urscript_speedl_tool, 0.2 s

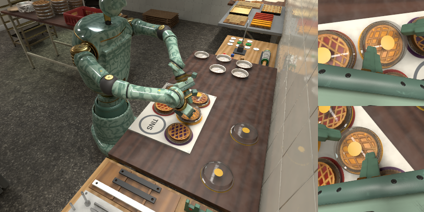R 163 714 754, 48 80 35, 60 -1 -80, 0. L 174 714 855, 37 82 -44, -76 0 -65, 0. Base. Camera 790, 0 66 75, 100 0 0

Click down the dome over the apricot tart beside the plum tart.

speedl(in_tool([0.003, -0.019, 0.040, 0.04, -0.02, -0.05]), a=5) # right
rq_move(255) # right
speedl(in_tool([0.001, 0.020, 0.040, -0.04, -0.03, 0.07]), a=5) # left
rq_move(255) # left
set_base([0.000, 0.000, 0.00])
